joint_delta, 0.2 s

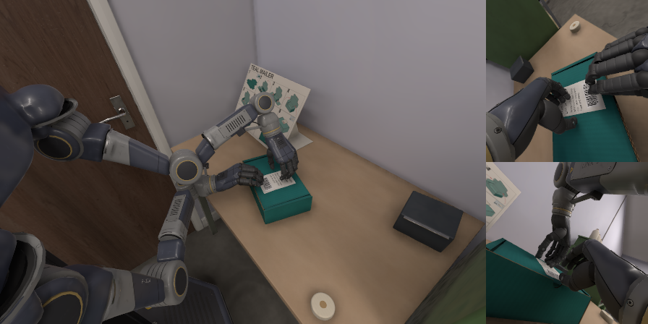R joints -51 30 -15 55 91 90 -84, 518 76 100, 79 -37 -50, 45 -21 87, 14, tips 15 33 124, 21 61 125, 4 62 125, -13 62 122, -27 64 110. L joints -15 59 25 50 9 -101 -80, 599 81 92, -1 12 -99, -13 99 12, 41, tips 15 -19 124, 21 -75 125, 4 -75 125, -13 -75 122, -27 -77 109. Torso joints 546. Base. Camera 303 -400 649, 26 70 -66, 89 -44 -12

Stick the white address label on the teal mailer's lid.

R501501500499501499500499t500500500i500500500m500500500r500499500 L500496496491492508499504t500500500i500493500m500499500r500500500l500500500 B500500500
